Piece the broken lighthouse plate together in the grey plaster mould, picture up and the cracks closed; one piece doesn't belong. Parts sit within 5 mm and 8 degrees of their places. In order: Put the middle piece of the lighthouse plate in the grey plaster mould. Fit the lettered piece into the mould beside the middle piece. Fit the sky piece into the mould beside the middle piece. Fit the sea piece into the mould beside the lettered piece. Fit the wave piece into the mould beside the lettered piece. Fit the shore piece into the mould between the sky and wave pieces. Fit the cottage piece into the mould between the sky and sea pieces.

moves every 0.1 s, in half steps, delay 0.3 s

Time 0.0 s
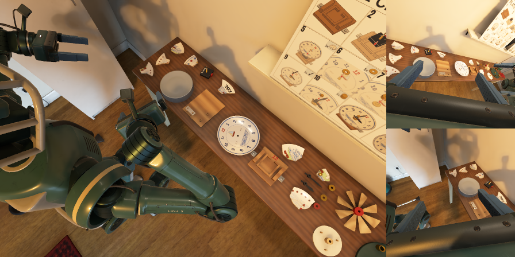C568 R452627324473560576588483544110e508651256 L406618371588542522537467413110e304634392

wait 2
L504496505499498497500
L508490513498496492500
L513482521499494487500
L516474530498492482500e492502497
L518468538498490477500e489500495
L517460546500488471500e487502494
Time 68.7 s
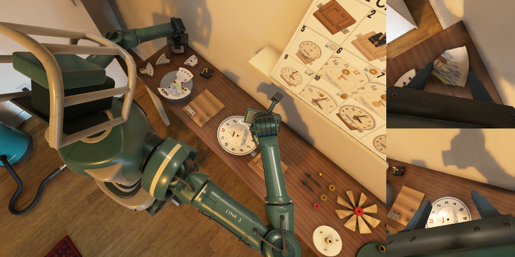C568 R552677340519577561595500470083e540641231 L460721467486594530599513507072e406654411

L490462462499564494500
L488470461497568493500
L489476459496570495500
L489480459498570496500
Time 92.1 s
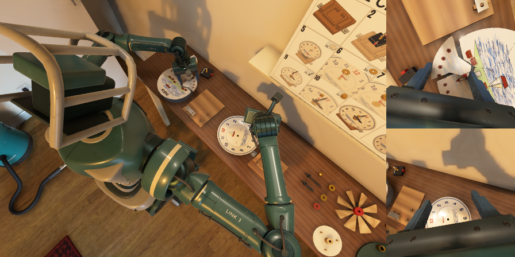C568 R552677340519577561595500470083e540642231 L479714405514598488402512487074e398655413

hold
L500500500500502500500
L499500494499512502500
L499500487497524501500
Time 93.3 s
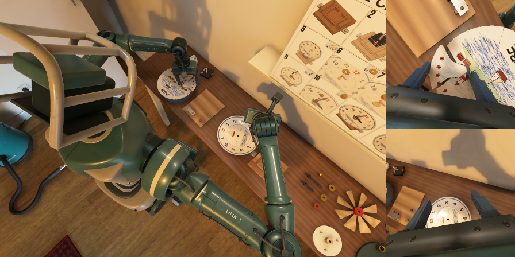C568 R552677340519577561595500470083e540642231 L477714401510598484401511509082e399655413

hold
L500500500
hold
hold
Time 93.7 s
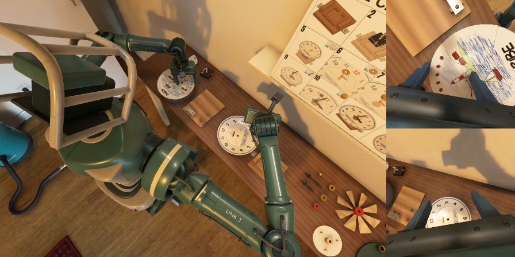C568 R552677340519577561595500470083e540642231 L475714401508598484401510509082e397655413

L499488502499500502528
L496472502499498502500
L484452506497494501500
L468440512497488501500
L451432520493478500500
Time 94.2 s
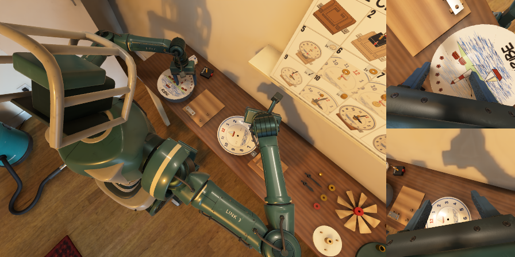C568 R552677340519577561595500470083e540642231 L475714402508598484401510509082e397654413

L438434523489466502500
L429440527484458502500
L426448527483456500500e414478502
L426454527483456500500
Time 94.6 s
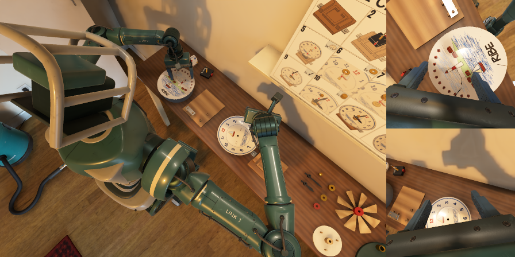C568 R552677340519577561595500470083e540642231 L469702404509598482400510500095e390649415

L426456527484456499500
L426462527485454497500
L427466530485454494500
L427468530485454494500
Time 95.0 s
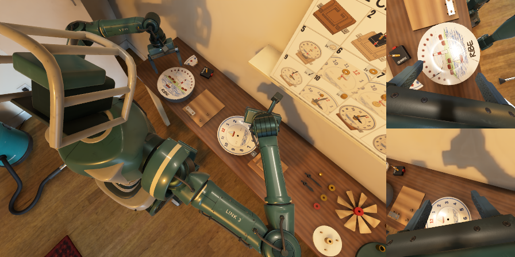C568 R552677340519577561595500470083e540642231 L454690409516595475405508468110e372645416

L427470530486452493500
L428474528486452493500
L428476531485452490500
L430476532486450488500
